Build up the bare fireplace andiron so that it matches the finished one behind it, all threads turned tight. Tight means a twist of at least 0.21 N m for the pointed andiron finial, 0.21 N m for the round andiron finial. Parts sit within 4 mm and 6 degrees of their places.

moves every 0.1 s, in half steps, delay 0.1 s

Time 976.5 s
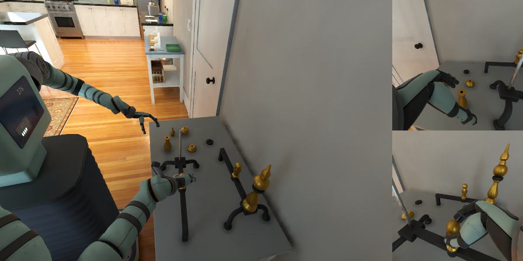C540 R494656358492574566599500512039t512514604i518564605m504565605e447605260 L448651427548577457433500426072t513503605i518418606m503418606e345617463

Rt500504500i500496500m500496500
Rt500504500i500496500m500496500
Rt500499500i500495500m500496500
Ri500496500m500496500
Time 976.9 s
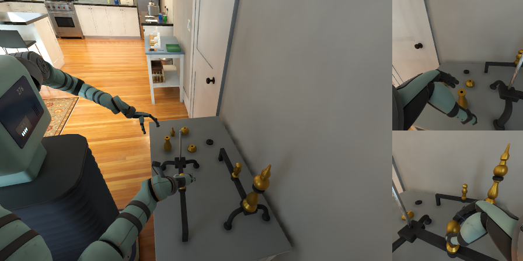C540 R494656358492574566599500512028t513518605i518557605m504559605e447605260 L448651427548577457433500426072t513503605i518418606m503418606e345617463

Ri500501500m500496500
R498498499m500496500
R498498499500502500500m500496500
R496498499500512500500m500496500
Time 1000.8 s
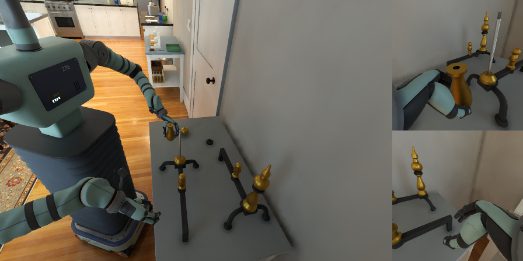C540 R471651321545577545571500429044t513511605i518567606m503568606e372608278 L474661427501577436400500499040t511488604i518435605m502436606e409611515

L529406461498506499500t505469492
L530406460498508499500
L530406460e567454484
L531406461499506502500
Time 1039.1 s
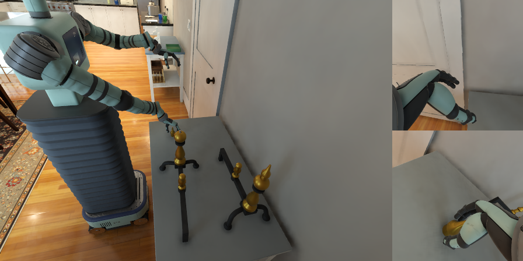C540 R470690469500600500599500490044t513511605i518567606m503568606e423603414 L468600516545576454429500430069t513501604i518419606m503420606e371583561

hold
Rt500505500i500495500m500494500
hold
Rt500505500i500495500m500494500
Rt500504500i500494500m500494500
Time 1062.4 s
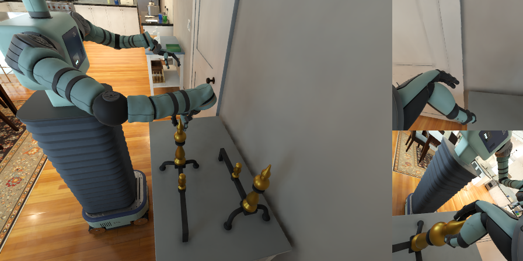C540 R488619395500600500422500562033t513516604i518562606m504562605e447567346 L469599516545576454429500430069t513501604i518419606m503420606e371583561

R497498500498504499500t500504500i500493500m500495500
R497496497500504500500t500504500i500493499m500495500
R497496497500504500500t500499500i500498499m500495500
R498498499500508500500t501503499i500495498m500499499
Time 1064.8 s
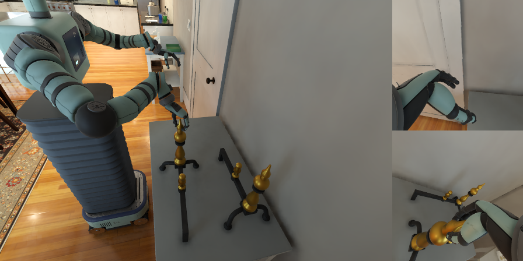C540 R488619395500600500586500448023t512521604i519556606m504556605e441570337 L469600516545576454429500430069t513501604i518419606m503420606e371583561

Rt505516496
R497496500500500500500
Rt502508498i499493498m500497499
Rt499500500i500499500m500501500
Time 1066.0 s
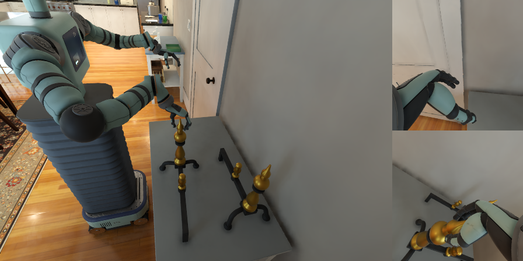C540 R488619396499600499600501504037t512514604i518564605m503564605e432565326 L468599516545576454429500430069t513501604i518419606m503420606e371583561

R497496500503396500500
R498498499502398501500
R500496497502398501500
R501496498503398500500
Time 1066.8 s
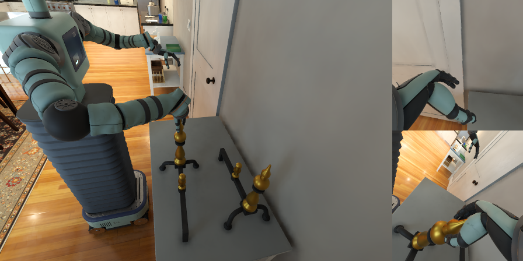C540 R488619395500600499506501600038t513514604i518565605m503565605e434564327 L469599516545576454429500430069t513501604i518419606m503420606e371583561

R497496500500396500500
R496496502500396500500
R497496500498420499500
R498496499496460499500
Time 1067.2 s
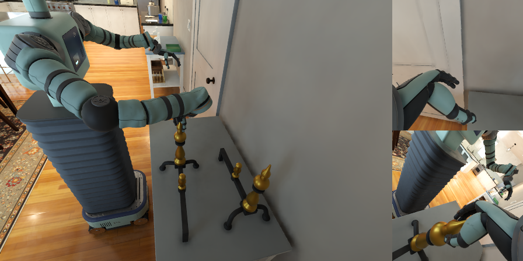C540 R488619395500600501428499570038t513514604i518565605m503565605e446567344 L469599516545576454429500430069t513501604i518419606m503420606e371583561

hold
hold
hold
R497498500500500500500
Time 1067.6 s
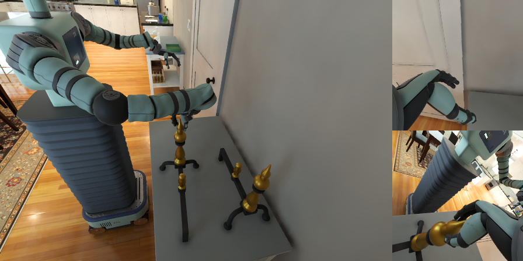C540 R488619395500600500422500562038t513514604i518565605m503565605e447567346 L468599516545576454429500430069t513501604i518419606m503420606e371583561

R499498502t500504500i500498500m500497500
R499498502500502500500t500506500i500496500m500495500
Rm500495500
R497496500500502500500t500504500i500496500m500495500
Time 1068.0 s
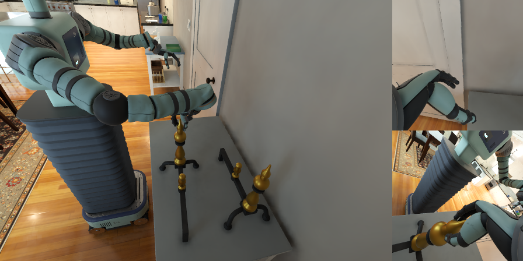C540 R488619395500600500422500563031t513518604i518562605m503561605e447567346 L469600516545576454429500430069t513501604i518419606m503420606e371583561

R497496500500504500500t500499500i500496500m500495500
Ri500496500m500495500
R496498499500506500500i500496500m500495500
R498498499500512500500t500503500i500499500m500499500
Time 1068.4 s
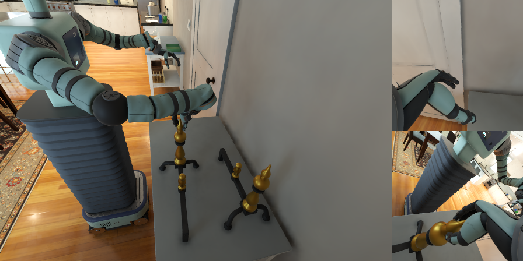C540 R488619396500600500424500564027t513518605i518558605m503556605e447567345 L468599516545576454429500430069t513501604i518419606m503420606e371583561

R498496499500522500500t501510498i500496499m500498499
R498498499501542498500t501516496i500493498m500496498
R498498499501562498500t501514497
R497496497500580500500t501510498i499495499
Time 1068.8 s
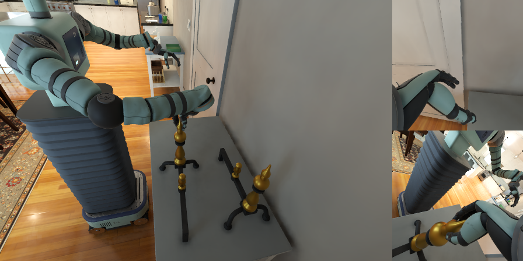C540 R488619396500600500442500581024t512520604i518557605m503556605e442568338 L469600516545576454429500430069t513501604i518419606m503420606e371583561

R496498499500594500500e453486437
R497498500500600500500t502511497i499493498
R497498500501600498500t503513497i500492498m501495498
R497498500501600498500t503515497i500491498
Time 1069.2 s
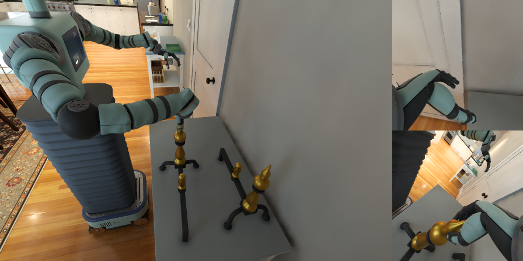C540 R488619396500600499500501600024t512520604i518557605m503556605e435565328 L468599516545576454429500430069t513501604i518419606m503420606e371583561

R497498500500600500500
R494498501500598500500t503514496
R496498502500598500500m500494498
R496498502501600498500
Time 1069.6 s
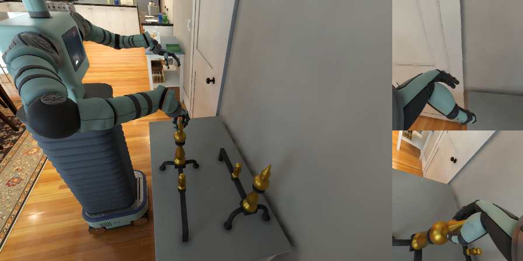C540 R488619395499600499568501573023t512521604i518557605m504557605e429558322 L469599516545576454429500430069t513501604i518419606m503420606e371583561

R499498502500602497500
R499498502498604499500
R499496502498602499500
R499498502498600499500
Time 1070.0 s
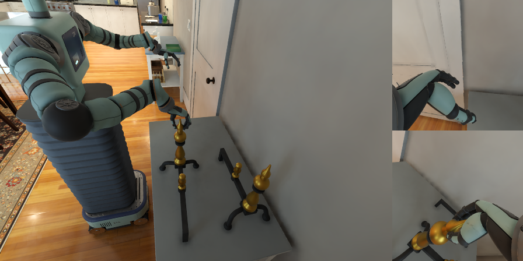C540 R488619395499600501600501506023t512521604i518557605m503556605e433564327 L468599516545576454429500430069t513501604i518419606m503420606e371583561

R499496502498594499500
R499496502496558499500
R499496502496520499500
R499496502
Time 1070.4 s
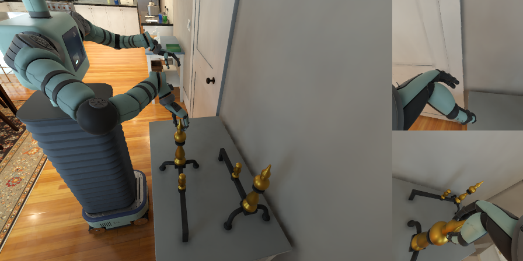C540 R488619395500600500584500445023t512521604i518557605m503556605e442568338 L469600516545576454429500430069t513501604i518419606m503420606e371583561

hold
Rt503511498i499493498m500496499
Rt501504499i500498499m500499499
R499496502500498500500t500499500i500501500m500501500
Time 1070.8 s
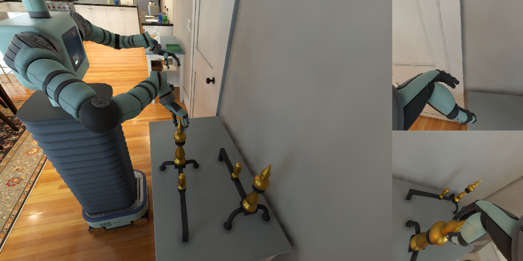C540 R488619395500600500584500445024t512520604i518557605m503556605e442568339 L468599516545576454429500430069t513501604i518419606m503420606e371583561

R499496502500492500500t500499500i500501500m500501500
R497496500500484500500t500498500i500502500m500502500
R497498500500466500500t500498500i500502500m500502500
R497498500500444500500t501495500i500505500m500507500
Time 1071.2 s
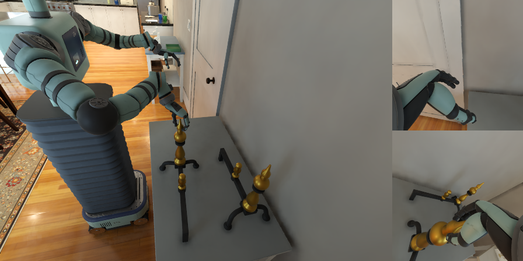C540 R488619396500600500591500458029t511518604i518560605m503559605e440568336 L469600516545576454429500430069t513501604i518419606m503420606e371583561

R496496499500422500500t501496500
R495498496500404500500
R497498497500396500500m501501500
R498496499502396501500i499501500
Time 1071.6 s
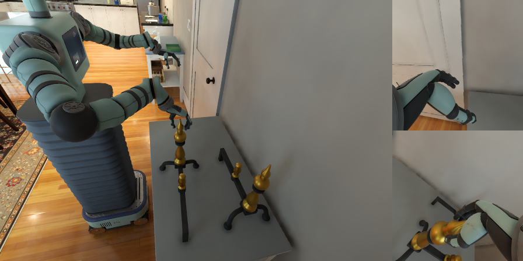C540 R488619396500600499597501524037t512514604i518564605m503565605e431564325 L468599516545576454429500430069t513501604i518419606m503420606e371583561

R498498499502398501500
R498498499502400501500
R501496498502404501500
R501494498503404500500
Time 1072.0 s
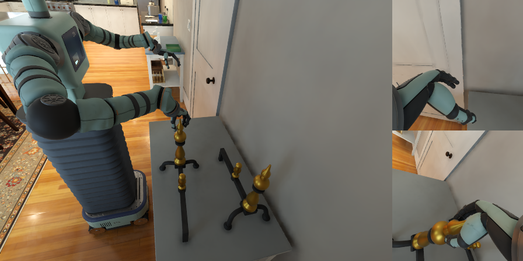C540 R488620395499600498561502579038t512514604i517564605m504565605e429559322 L468599516545576454429500430069t513501604i518419606m503420606e371583561

R500494500503400500500
R497496500502396501500
R496496502502396501500
R496496502500396500500
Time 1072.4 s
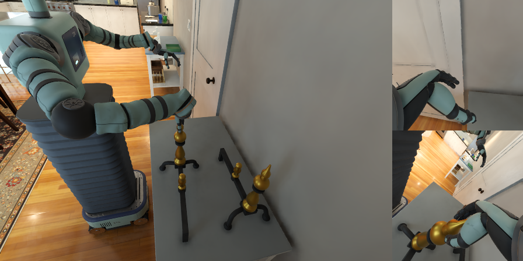C540 R488619395500600500480500598038t512514604i517564605m504565605e437565331 L468599516545576454429500430069t513501604i518419606m503420606e371583561

R497498500500396500500
R497498500498400499500
R497496500498432499500
R498496499497472500500
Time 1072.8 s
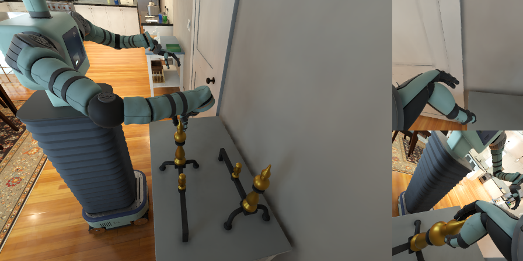C540 R488619396500600501423499564038t512514604i517564605m504565605e447567345 L469600516545576454429500430069t513501604i518419606m503420606e371583561

hold
hold
hold
hold
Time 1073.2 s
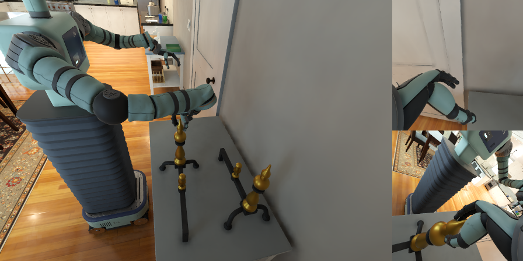C540 R488619395500600500422500562038t512514604i517564605m504565605e447566346 L468599516545576454429500430069t513501604i518419606m503420606e371583561

R497498500t501504500i500496500m500495500
Rt501505500
R497496500500502500500i500496500m500495500
R497496500500504500500t500504500i500496500m500495500
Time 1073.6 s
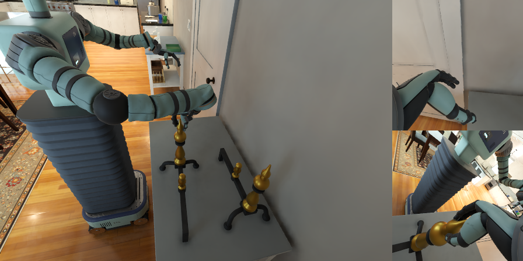C540 R488619395500600500422500563030t513518604i517561605m504560605e447566346 L469599516545576454429500430069t513501604i518419606m503420606e371583561

R496496499500504500500t500503500i500496500m500495500
R496498499500506500500t500498500i500496500m500495500
R498498499498512499500t501500500i501500500m500499500
R498498499498522499500t501507499i500497499m500498499
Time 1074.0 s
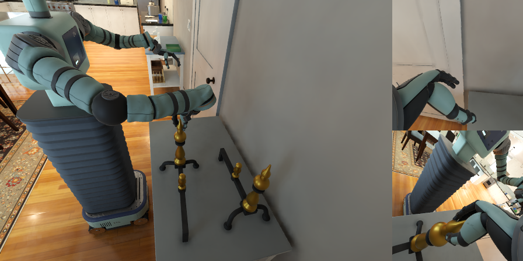C540 R488619396500600499426500567027t513517604i518558605m504556606e446566345 L468599516545576454429500430069t513501604i518419606m503420606e371583561

R498498499501542498500t501513497i500493498m500496498
R498498499501562498500t501517496i499490497m500494497
R497498497500580500500e462488441
R496498499500594500500m500494498
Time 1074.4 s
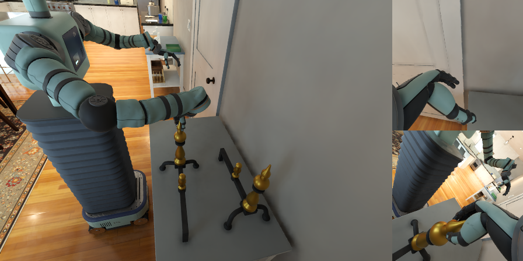C540 R488619395500600499462501593023t512520604i518557605m504556605e440566335 L469599516545576454429500430069t513501604i518419606m503420606e371583561

R497496500501600498500
R498496499501600498500
R498498499501600498500t503515496
R497498500501600498500
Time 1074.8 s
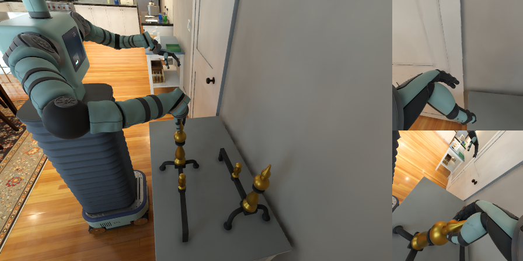C540 R488619396500600499537501593023t512521604i517557605m504556605e431559324 L468599516545576454429500430069t513501604i518419606m503420606e371583561

R497498500500596500500
R497498500500596500500
R497498500501598498500
R497498500501600498500
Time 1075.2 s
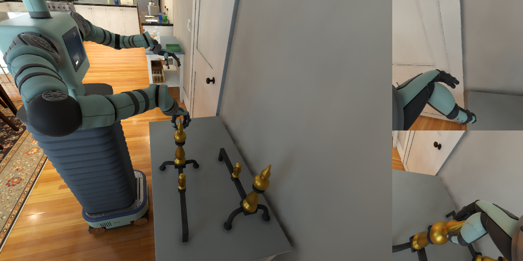C540 R488619396499600499585501553023t512521604i517557605m503556605e430557322 L469599516545576454429500430069t513501604i518419606m503420606e371583561

R497496500500602497500
R499496502498602499500
R499498502498602499500
R499496502497596497500
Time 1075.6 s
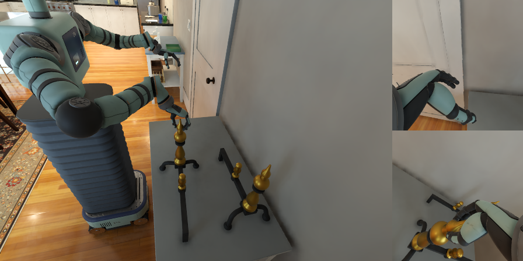C540 R488619395499600501595501470023t513521604i517557605m503556605e439565333 L468599516545576454429500430069t513501604i518419606m503420606e371583561

R499496502496562499500
hold
R497496500498504499500
hold
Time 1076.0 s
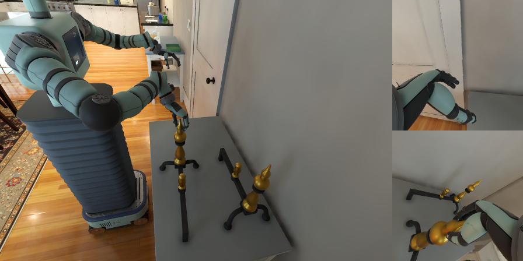C540 R488619396500600500584500445023t512521604i517557605m503557605e443566338 L469599516545576454429500430069t513501604i518419606m503420606e371583561

Rt502512497i500491498
Rt502509498i500493499m500495498
hold
Rt501505499i500496499m500497499
Rt500501500i500499500m500499500
R497496500500496500500t500499500i500501500m500501500
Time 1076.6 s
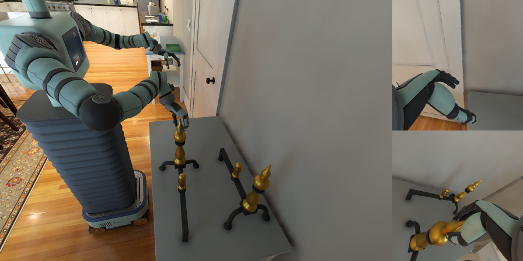C540 R488619396500600500584499445024t512520604i518558605m503557605e443566339 L468599516545576454429500430069t513501604i518419606m503420606e371583561

R497496500500490500500t500499500i500502500m500502500
R497498500500478500500t500498500i500502500m500502500
R497498500500456500500t500498500i500502500m500503500
R497498500500434500500t500496500i500505500m500506500
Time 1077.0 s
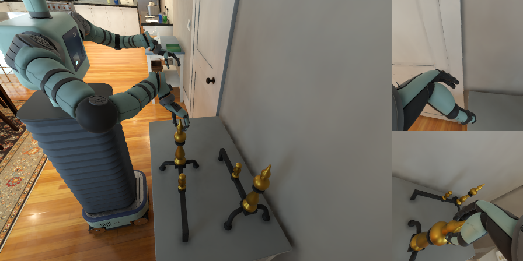C540 R488619396500600500590500457029t512518604i518560605m503559606e442566337 L469599516545576454429500430069t513501604i518419606m503420606e371583561

R497496497502414501500i500504500
R497496497502402501500
R497496497500398500500
R497498497500396500500
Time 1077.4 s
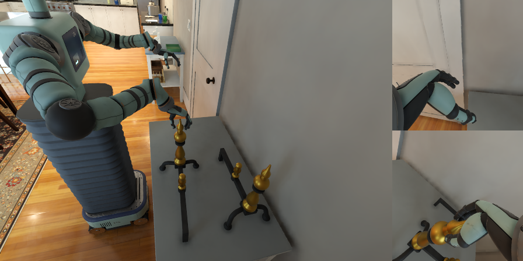C540 R488619396499600499595501531037t512515604i518564605m503565606e431561324 L468599516545576454429500430069t513501604i518419606m503420606e371583561

R498498499502398501500
R500496500503402500500
R501496498503404500500
R501494498502402501500
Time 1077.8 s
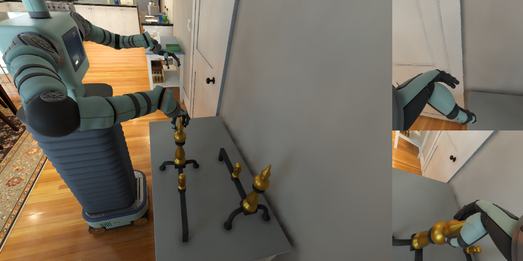C540 R488620395500600498556501583037t512515604i518564605m503565606e430557322 L468599516545576454429500430069t513501604i518419606m503420606e371583561

R499494502502398501500
R496496502502396501500
R497496500502396501500
R499496502500398500500
